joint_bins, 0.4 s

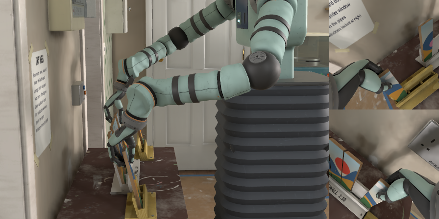R joints 50 40 -68 80 68 -61 75, 496 -145 159, -30 19 -94, 95 2 -30, 6, tips 12 29 105, 18 48 105, 4 48 105. L joints 17 50 -26 86 75 -65 40, 444 338 158, -25 -25 -94, -97 0 26, 5, tips 13 -29 105, 18 -47 106, 3 -47 105. Torso joints 330. Base. Camera 387 1573 531, -4 -98 -19, -100 4 0

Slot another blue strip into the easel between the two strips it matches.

128 127 128 126 128 129 127 0 128 128 128 128 128 128 128 128 128 128 129 128 130 129 126 130 0 128 128 128 128 128 128 128 128 128 128 128 128 128
